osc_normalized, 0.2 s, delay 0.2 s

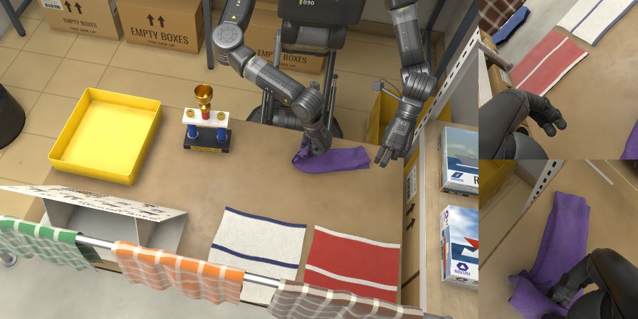R 506 13 54, -3 -34 -94, 10 93 -34, 4, tips 16 31 126, 24 50 126, 8 50 125, -10 43 56, -22 42 51. L 547 224 127, 0 0 -100, -96 28 0, 44, tips 15 -17 124, 24 -76 125, 6 -76 125, -10 -40 66, -21 -39 59. Base. Camera 1293 -112 1173, -53 -7 -84, -14 99 1

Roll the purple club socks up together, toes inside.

[-0.015, -0.061, -0.028, 0.144, -0.021, -0.096, 1.00, 0.000, 0.000, 0.000, 0.000, 0.000, 0.000, 0.000, 0.000, 0.000, 0.000, 0.000, 0.000, 0.000, 0.000, 0.000, 0.000, 0.000, 0.000, 0.000, 0.000, 0.000, 0.08, 0.000, 0.000, 0.000, 0.000, 0.000, 0.000, 0.000, 0.000, 0.000, 0.000, 0.000, 0.000, 0.000, 0.000, 0.000, 0.000, 0.000, 0.000]
